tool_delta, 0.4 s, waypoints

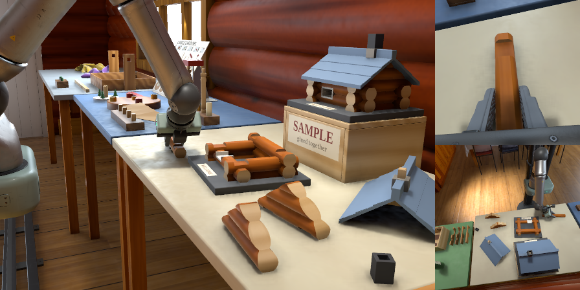R -117 299 1191, -18 65 74, 97 1 24, 29. Base. Camera 317, 0 25 97, 100 -1 0

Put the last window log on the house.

R509501492498500501471 B500500500
